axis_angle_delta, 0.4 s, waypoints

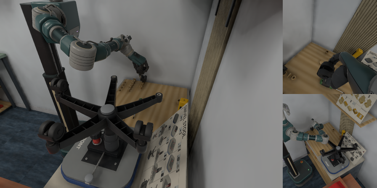R 528 -25 983, 5 27 -96, 98 -19 0, 40, tips 15 19 124, 24 74 125, 6 74 125, -11 42 56, -22 42 51. Base. Camera 592 -955 1429, -5 82 -57, 100 7 2

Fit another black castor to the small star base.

position: 3.8 -12.9 6.3; rotation: -0.62 0.78 0.06 0.1; gripper: 2.5; thumb: 0.4 3.9 -1.4; index: -0.2 -2.1 -0.5; middle: 0.0 -2.0 -0.7; ring: 0.0 0.0 0.0; little: 0.0 0.0 0.0
base: 0.0 0.0 0.0
